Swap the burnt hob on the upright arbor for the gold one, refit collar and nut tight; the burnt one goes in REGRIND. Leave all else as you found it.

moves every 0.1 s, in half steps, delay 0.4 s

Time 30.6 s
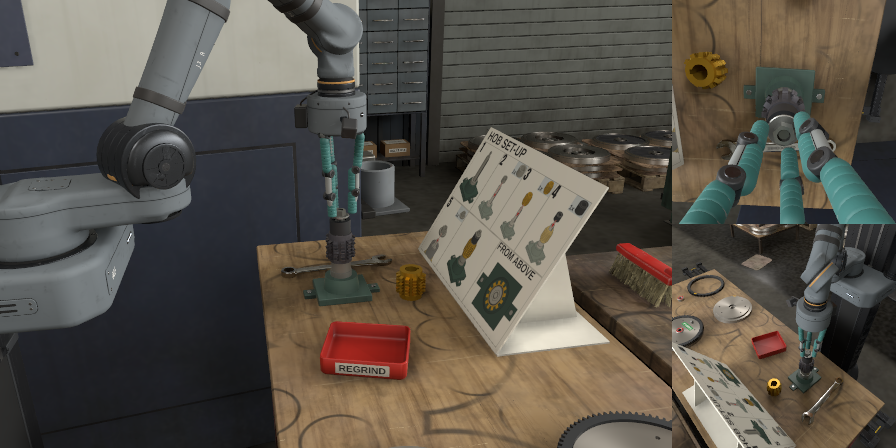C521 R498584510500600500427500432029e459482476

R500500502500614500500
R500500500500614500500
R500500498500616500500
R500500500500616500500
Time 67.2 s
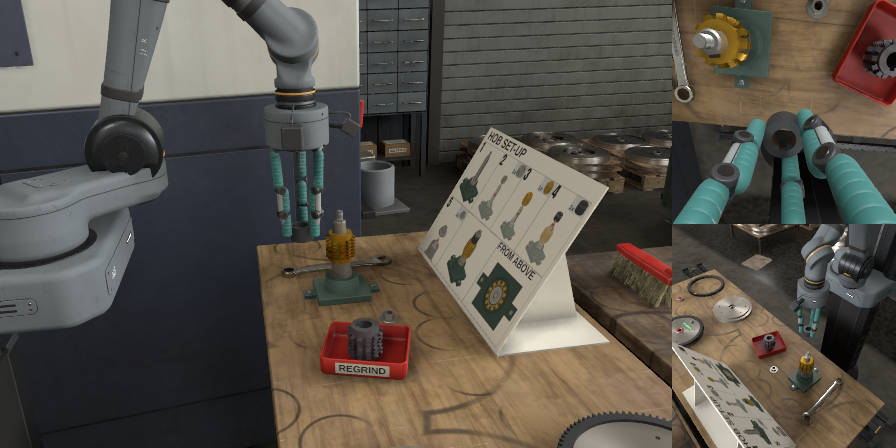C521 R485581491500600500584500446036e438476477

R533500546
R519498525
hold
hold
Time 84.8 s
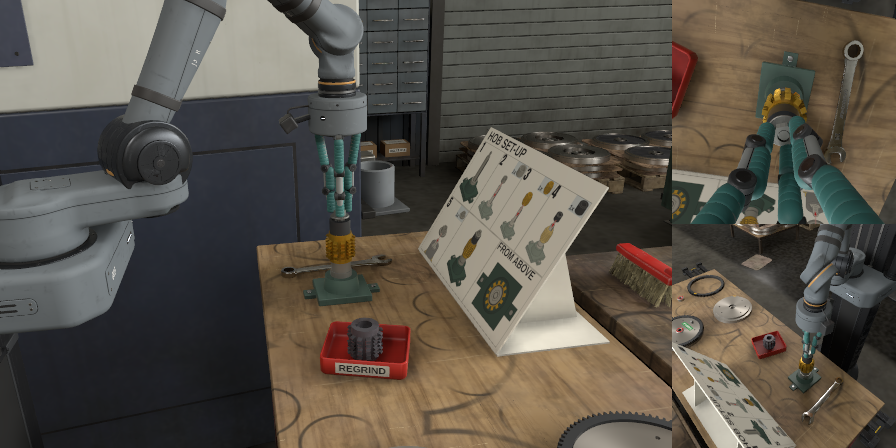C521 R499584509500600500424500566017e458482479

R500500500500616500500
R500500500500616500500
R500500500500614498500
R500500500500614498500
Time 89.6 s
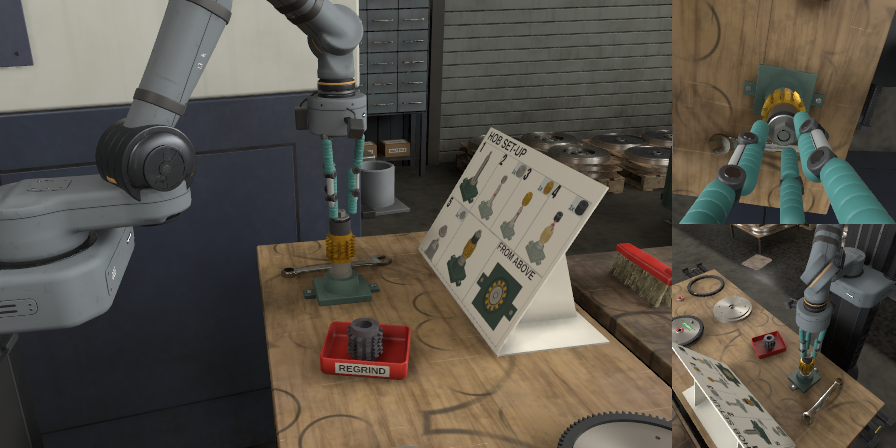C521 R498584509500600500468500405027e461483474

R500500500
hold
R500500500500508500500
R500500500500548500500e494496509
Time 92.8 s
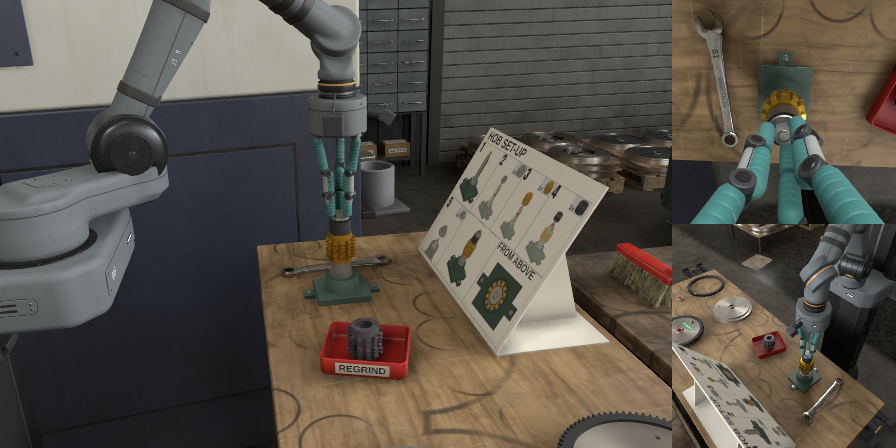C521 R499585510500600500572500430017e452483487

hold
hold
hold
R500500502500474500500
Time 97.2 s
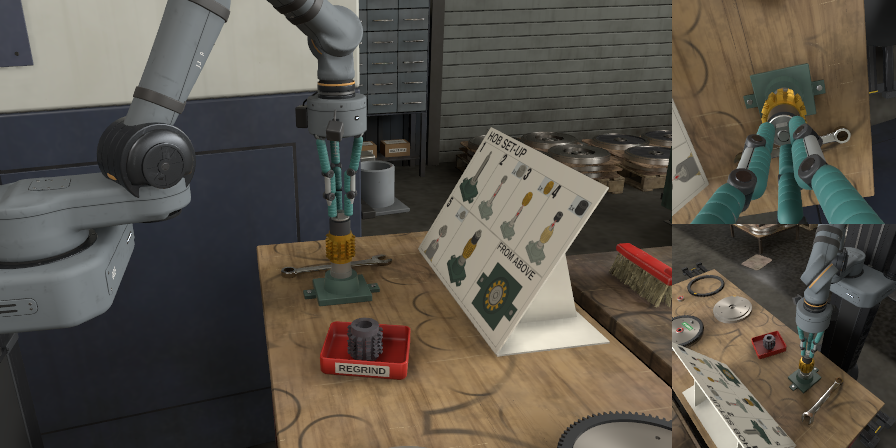C521 R498585509500600500412500453017e459482477

R500500500500614500500
R500500500500616500500
R500500500500614500500
R500500500500614500500
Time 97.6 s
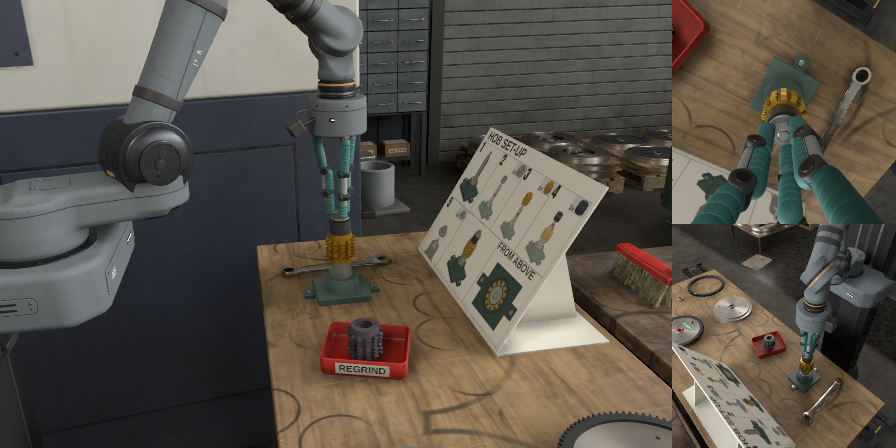C521 R499585509500600500407500538017e458482479

R500500500500614500500
R500500500500616498500
R500500500500614498500
R500500500500614500500
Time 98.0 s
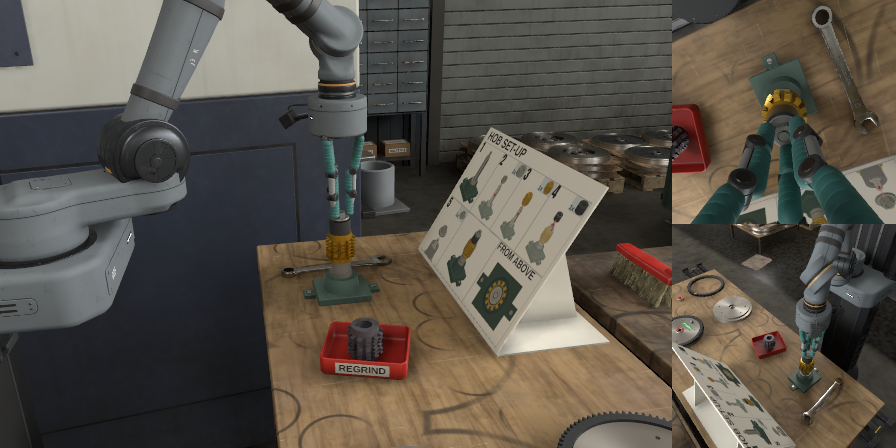C521 R499585510500600500469500595017e457482481

R500500500500614500500
R500500500500614500500
R500500500500614500500
R500500500500614500500
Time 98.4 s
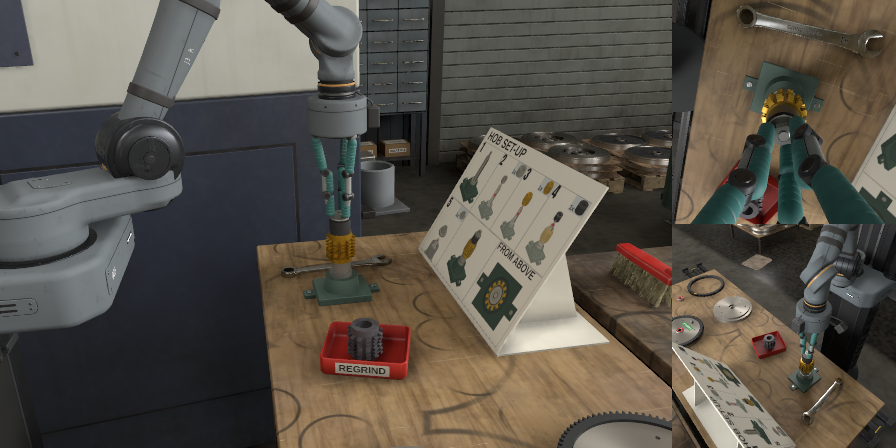C521 R499585510500600500553500585017e455482483

R500500500500616500500
R500500500500614500500
R500500500500614500500
R500500500500590500500
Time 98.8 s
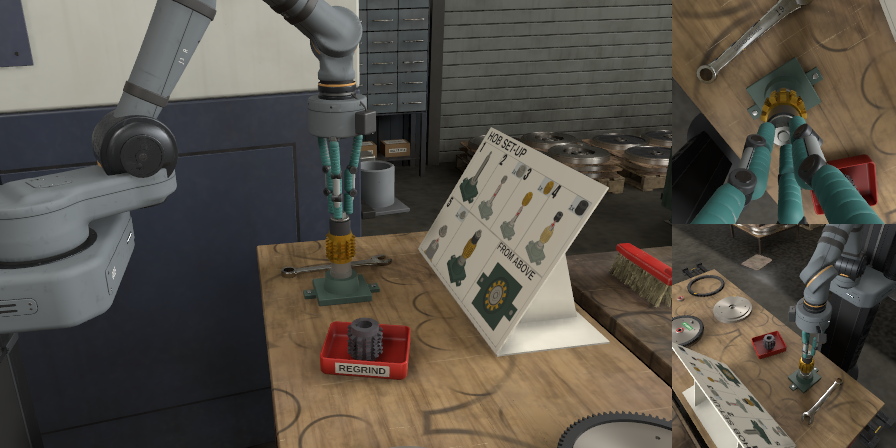C521 R499585510500600500599500514017e454482485

R500500500500542500500
R500500500500510500500
hold
hold
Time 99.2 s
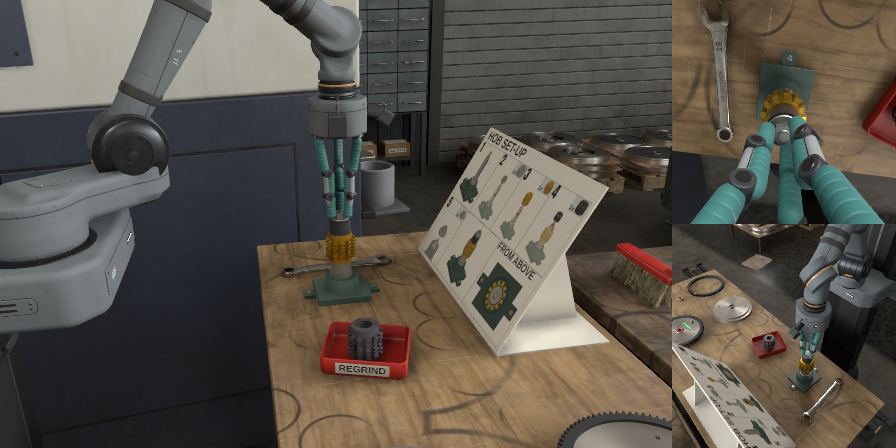C521 R499585510500600500576500435017e452483487

R500500498500500500512
hold
hold
hold
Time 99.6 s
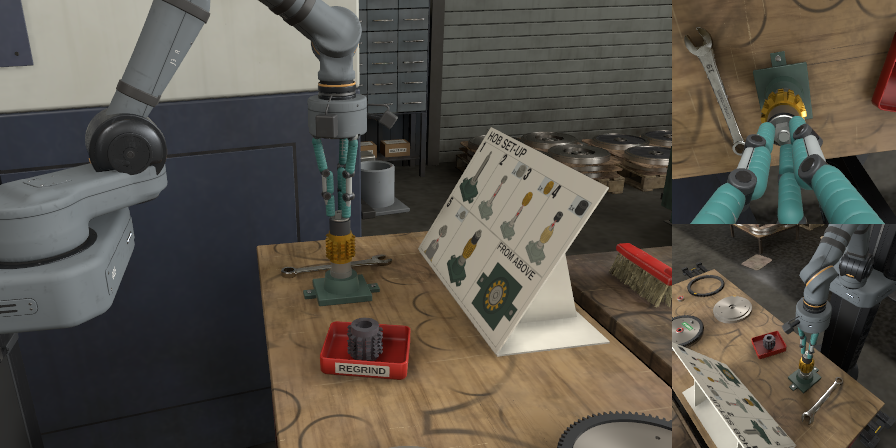C521 R499585510500600500569500427017e452483487

hold
hold
R500500502500474500500
R500500502500428500500
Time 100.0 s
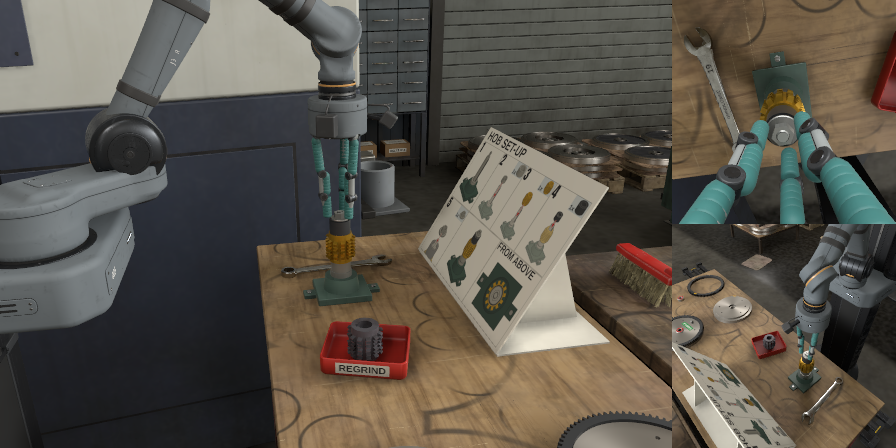C521 R499585509500600500569500427029e452483487

R500500500500396500500
R500500498500386500500
R500500500500386500500
R500500500500386500500
R500500500500386500500
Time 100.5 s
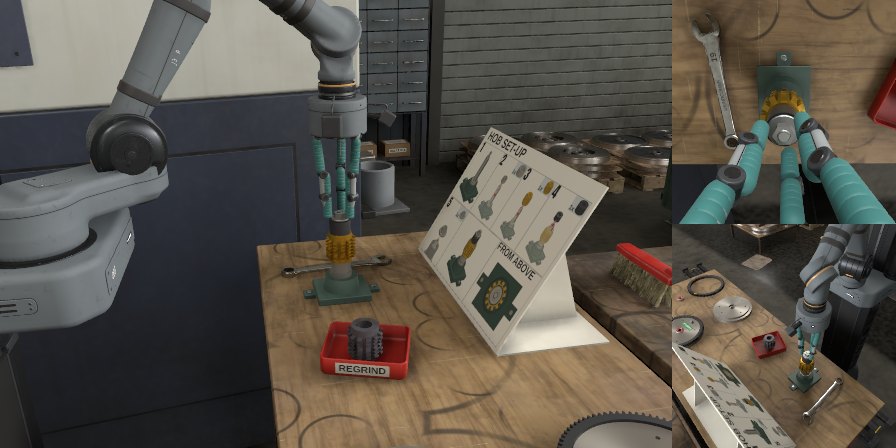C521 R499585510500600500590500456029e453482486

R500500500500384500500
R500500500500384502500
R500500500500386502500
R500500500502388500500
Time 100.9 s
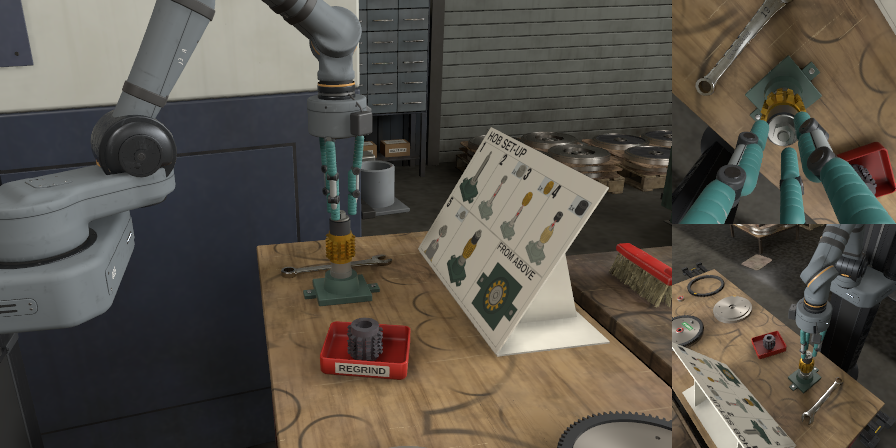C521 R499585509500600500592500540029e454482484

R500500500502386500500
R500500500500386502500
R500500500500386502500
R500500500500386500500
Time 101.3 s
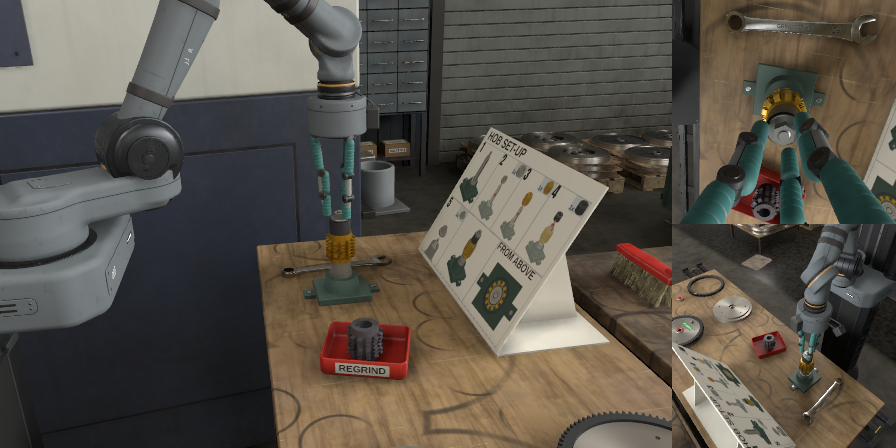C521 R499585509500600499528500596029e456481482

R500500500500386500500
R500500500500386500500
R500500500500386502500
R500500500500386502500
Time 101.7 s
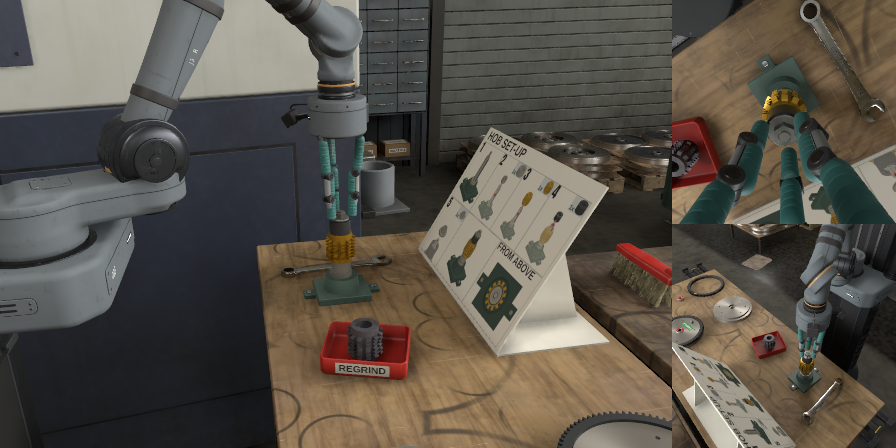C521 R499585509500600500444500583029e458481479

R500500500500386500500
R500500500500386500500
R500500500500384500500
R500500500500384500500
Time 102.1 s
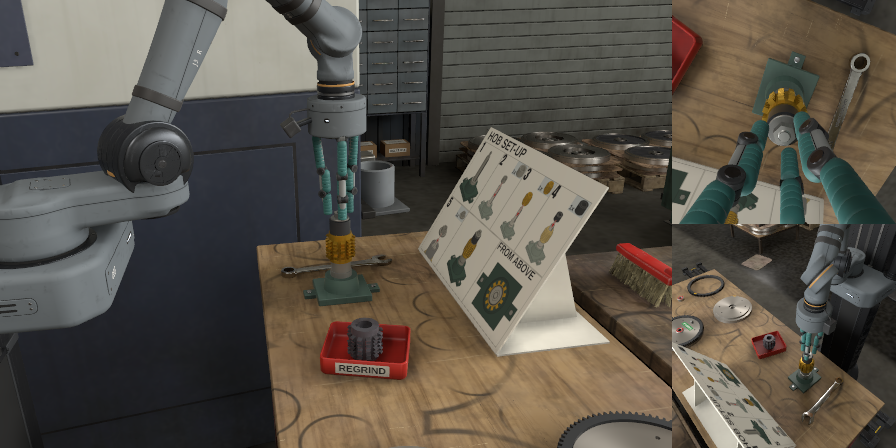C521 R498585509500600500401500511029e459482477

R500500500500386502500
R500500500500412502478
R500500500500458500500
R500500500
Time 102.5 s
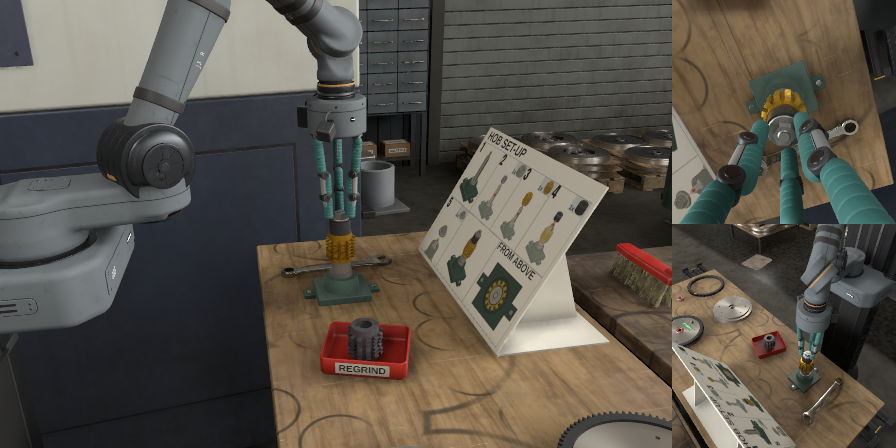C521 R498585509500600500428500430029e460482475

hold
hold
hold
hold
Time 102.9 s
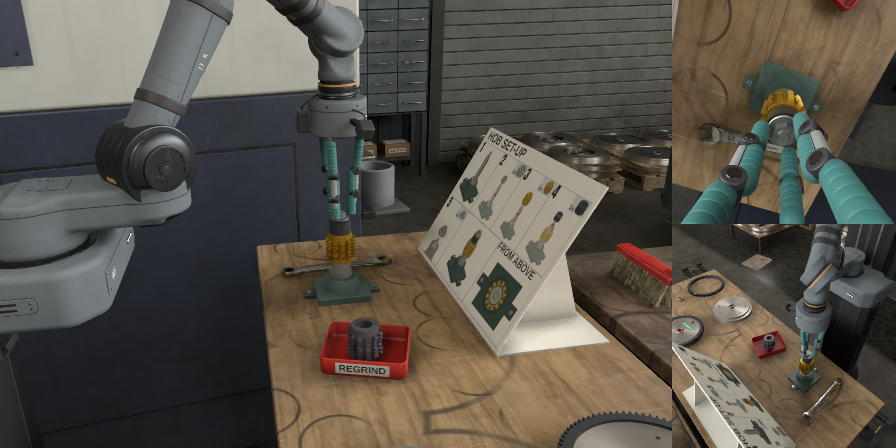C521 R498585509500600500472500404021e461483474

hold
R500500500500524500500
R500500500500566500500
R500500500500596500500
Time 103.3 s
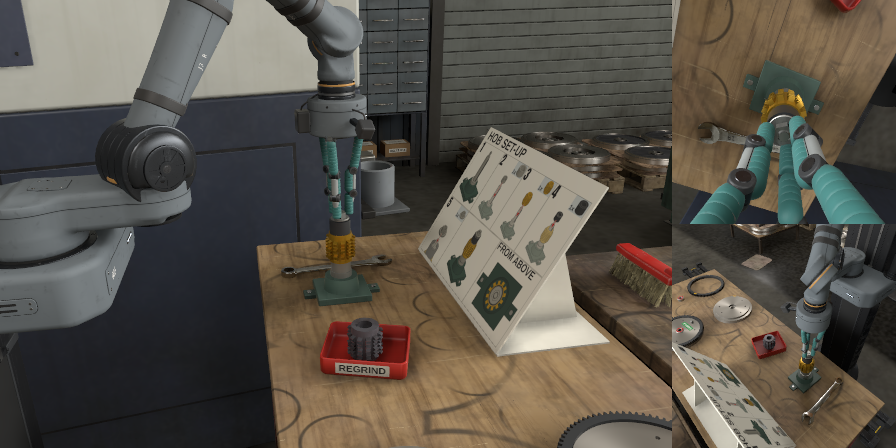C521 R498585509500600500471500404017e461483474

R500500500500604500500e493496513
R500500500500606500500
R500500500500606500500
R500500500500606500500
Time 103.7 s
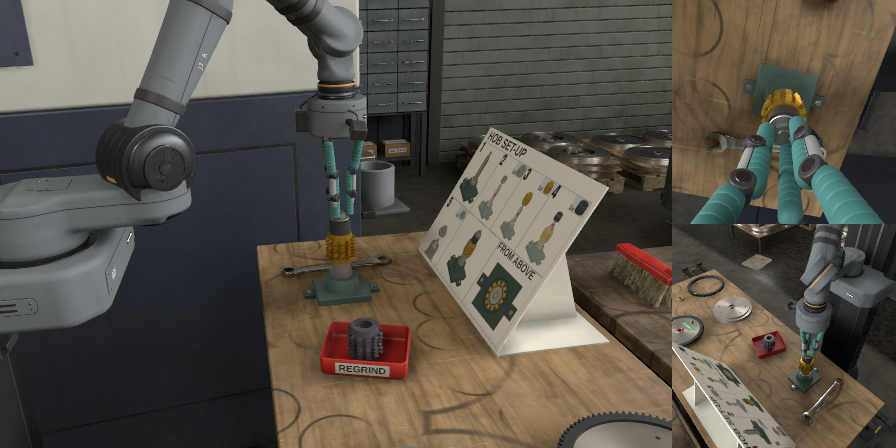C521 R498585509500600500442500419017e460483475

R500500500500606500500
R500500500500606500500
R500502500500606500500
R500502500500606500500
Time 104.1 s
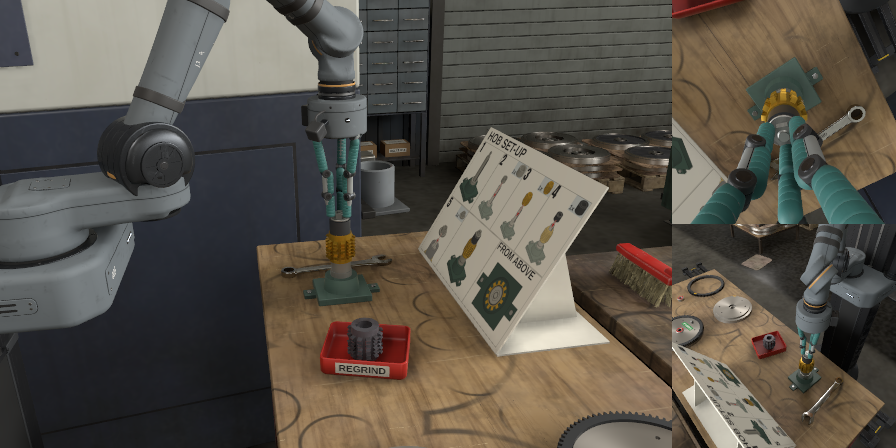C521 R498585509500600500401500486017e459482477

R500502500500606498500
R500502500500606498500
R500502500500606500500
R500502500500604500500
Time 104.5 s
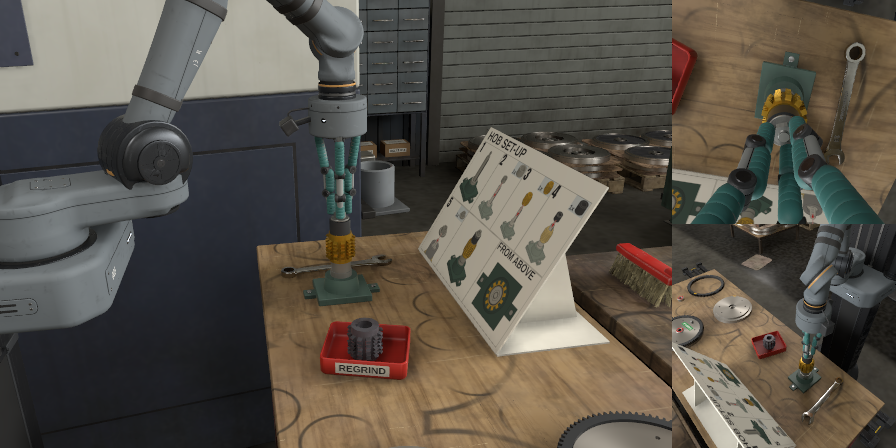C521 R499585509500600500421500562017e458482479

R500502500500606500500
R500502500500606500500
R500502500500606500500
R500504500500608500500
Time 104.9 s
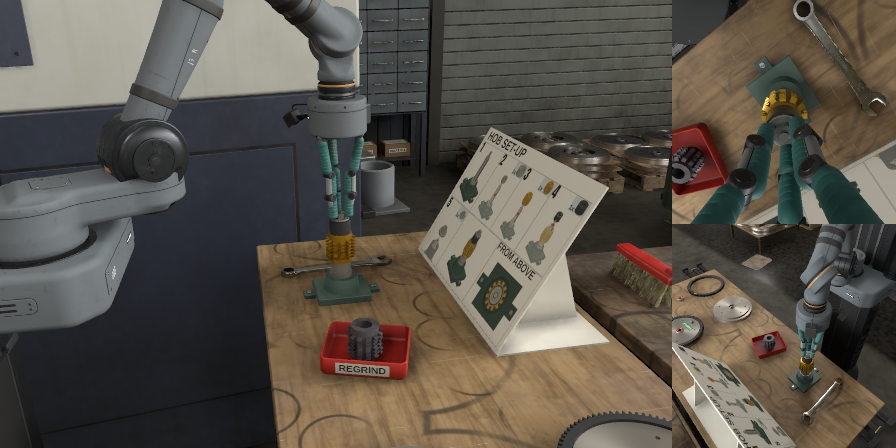C521 R499585510500600500490500600017e457482481

R500506500500610500500
R500510500500606500500
R500514500500598500500
R500516500500586500500
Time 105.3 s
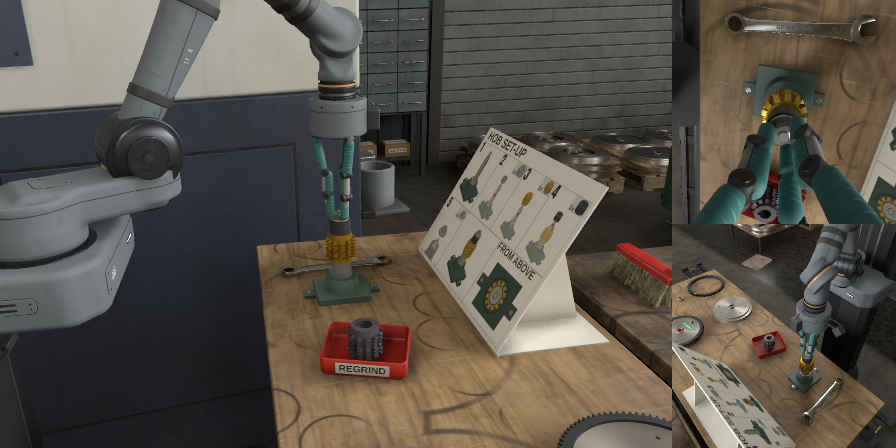C521 R499585510500600500565500576017e455482484

R500514500500576500500
R500514500500566502500
R500514500500556502500
R500510500498542502500
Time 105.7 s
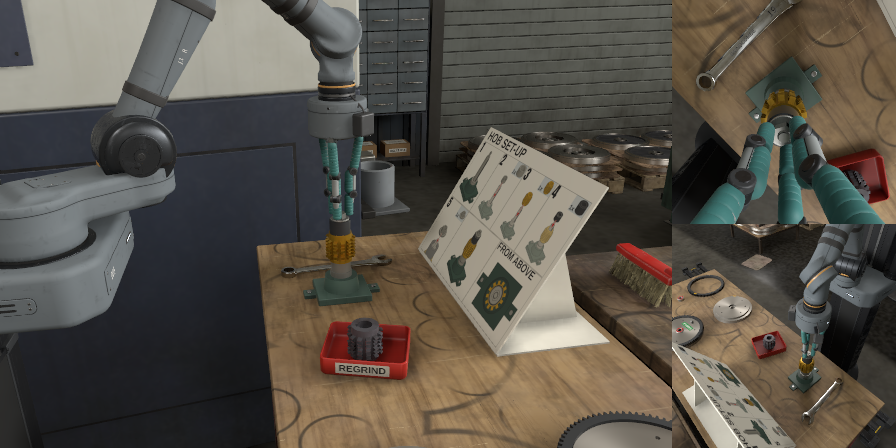C521 R499586510500600500599500510018e454482485

R500502500
R500498500
R500496500502506500500
hold
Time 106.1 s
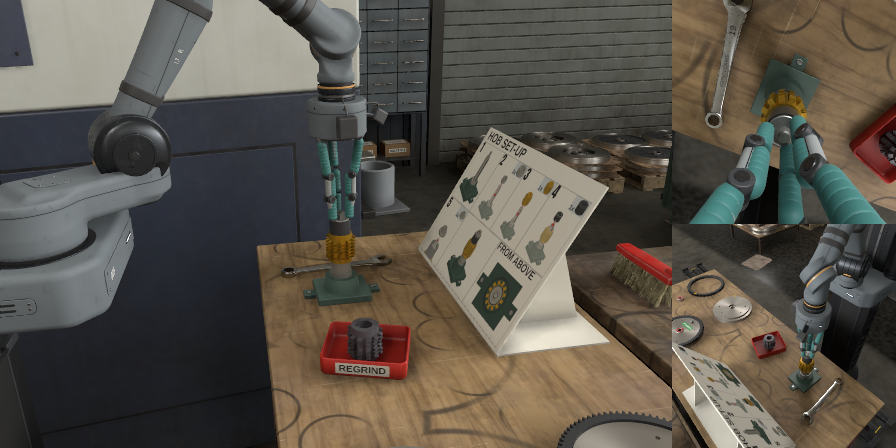C521 R498586510500600501595500468019e453483487

hold
R500496500500504500500
hold
R500496500500504500516
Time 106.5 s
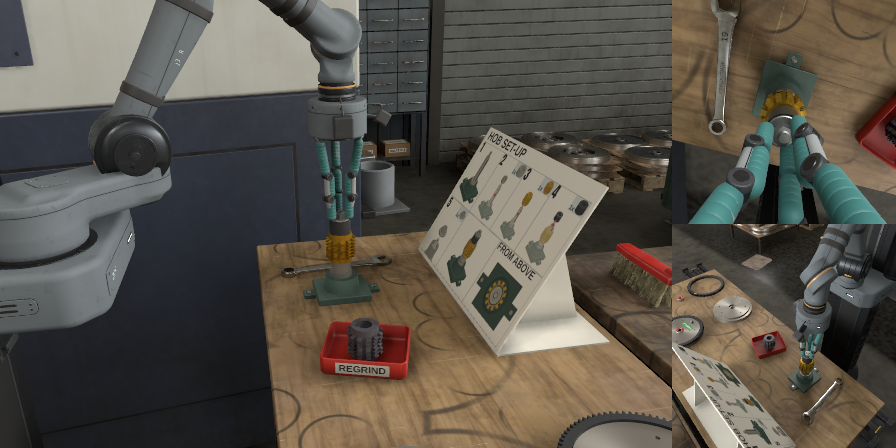C521 R499586510500600500593500463019e453483486

hold
hold
hold
hold
hold
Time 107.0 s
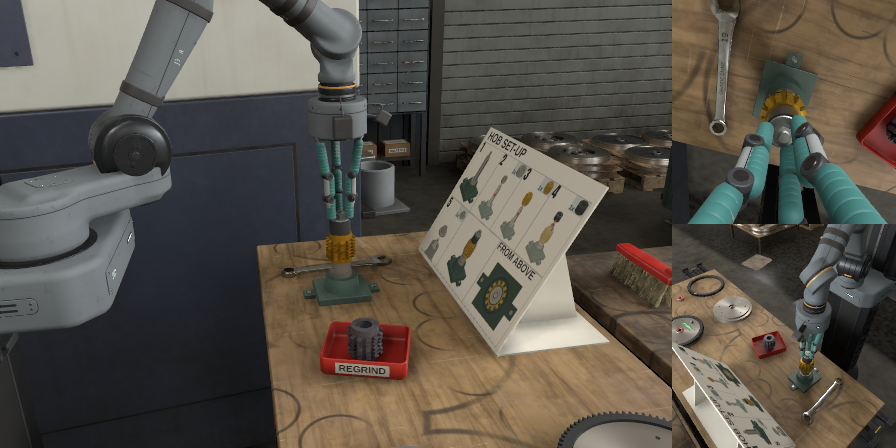C521 R499585510500600500593500462025e453482486

R498490500500500500540
R500470500500500500540
R498454498500500500540
R494446492500500500540
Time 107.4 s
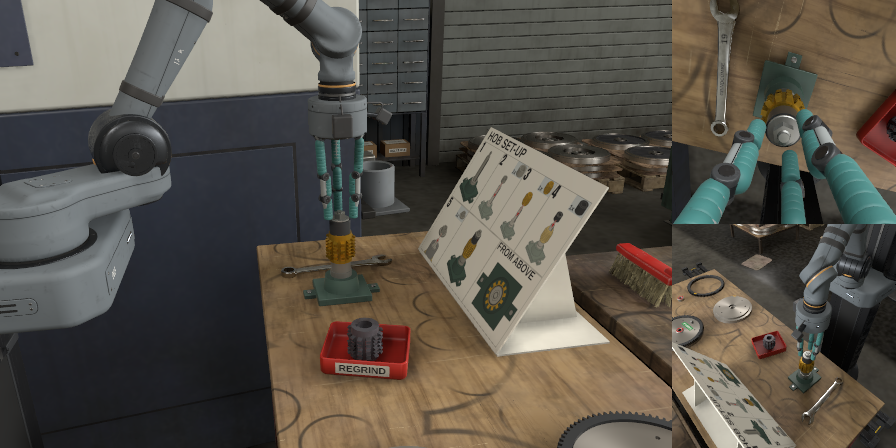C521 R499585510500600500592500462036e453482486

R481446483500500500540
R466452468500500500537
R449462452
R438472441
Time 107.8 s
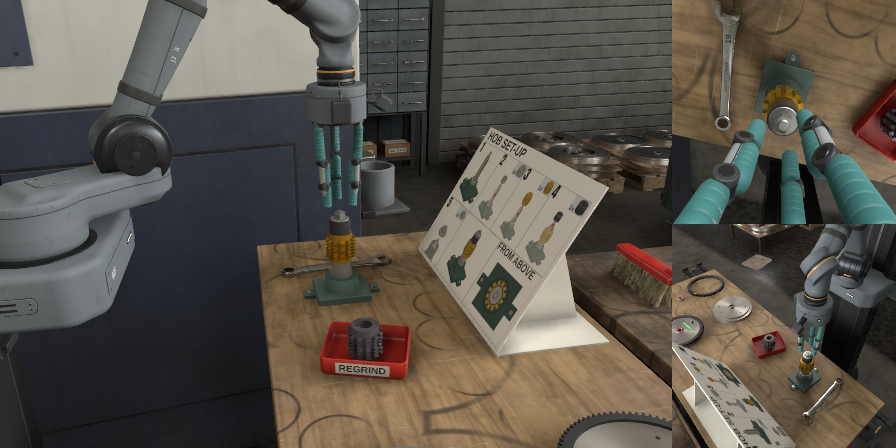C521 R498576509500600500592500461039e449480484

R436480438
R439484443
R446488451497500503500
R457490462
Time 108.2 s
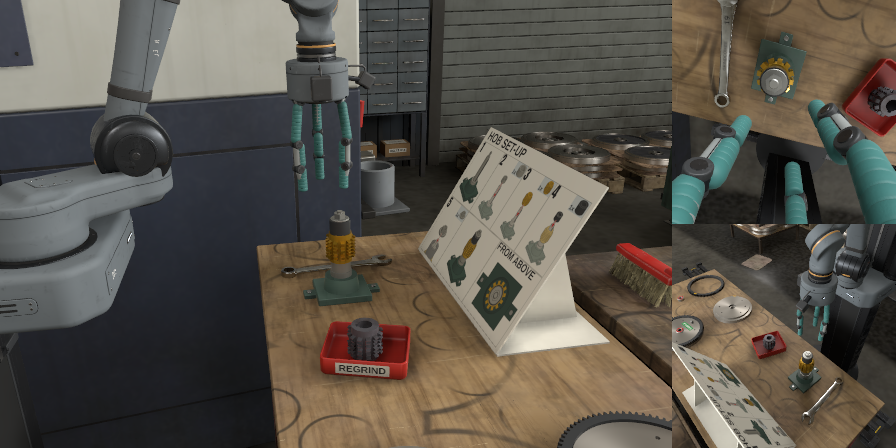C521 R488568499501600501592499462072e436475476

R475494474e472500496
R489500487
hold
hold
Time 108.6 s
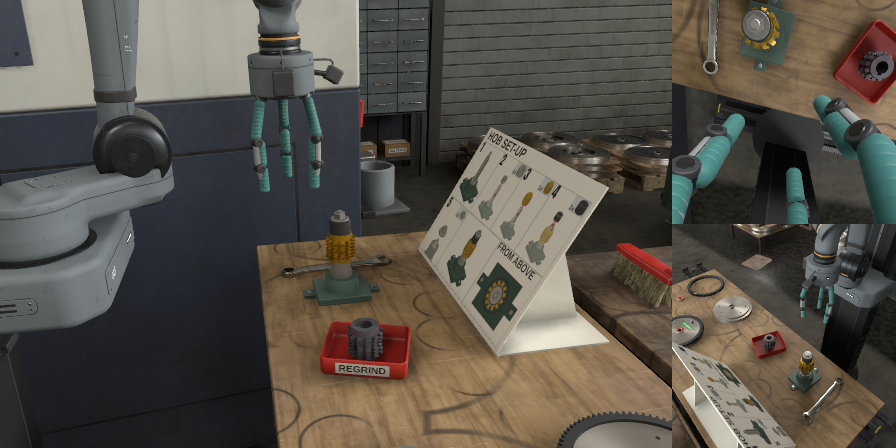C521 R476564489501600501592499462076e423474469

R502500500
hold
hold
hold
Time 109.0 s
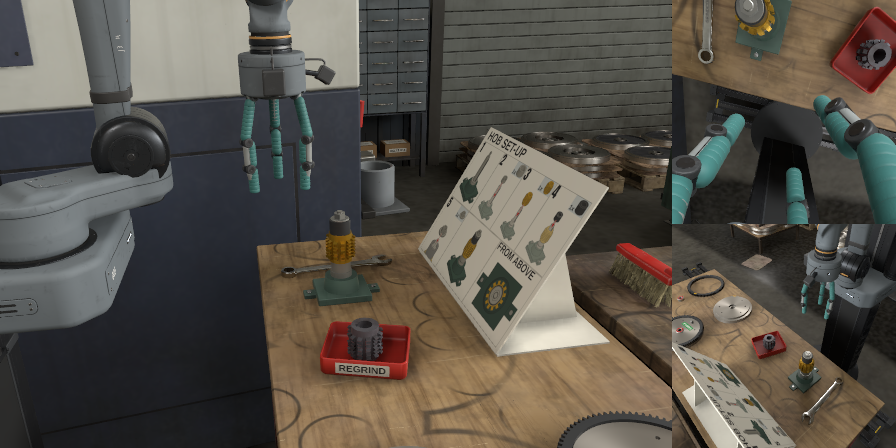C521 R475564487500600500592500462076e421474470

hold
hold
hold
hold
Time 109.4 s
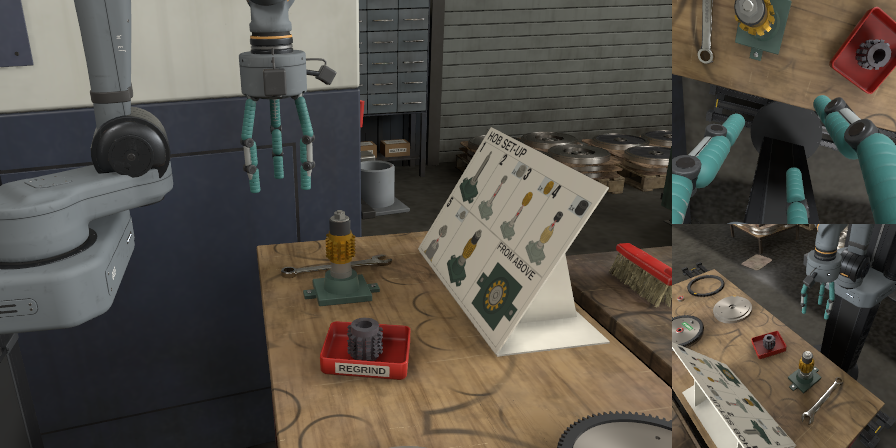C521 R475564487500600500592500462076e421474470

hold
hold
hold
hold
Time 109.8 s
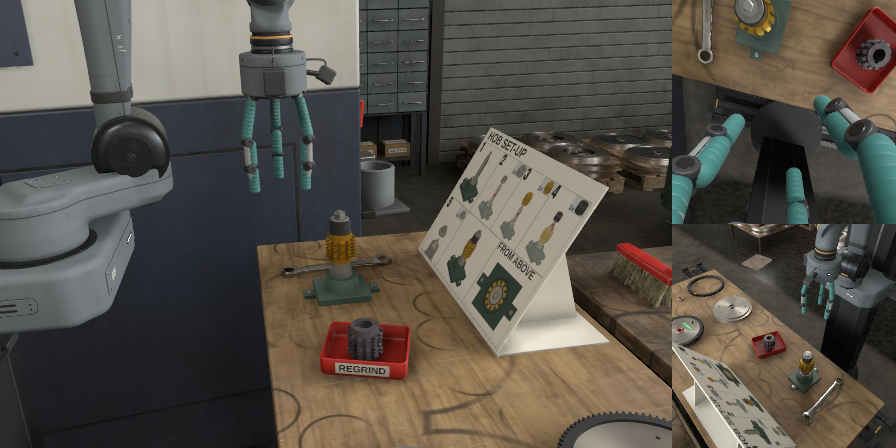C521 R475564487500600500592500462076e421474470

done
